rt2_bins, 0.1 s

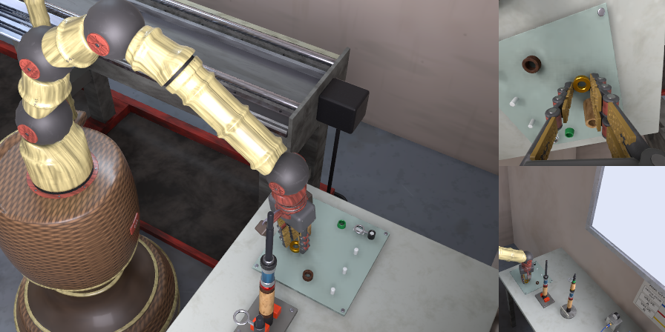R 660 -121 24, 10 14 -98, -82 57 -1, 27. Camera 707 -914 1166, -13 65 -75, 98 20 0

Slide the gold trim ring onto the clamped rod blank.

0 128 128 136 128 128 128 214
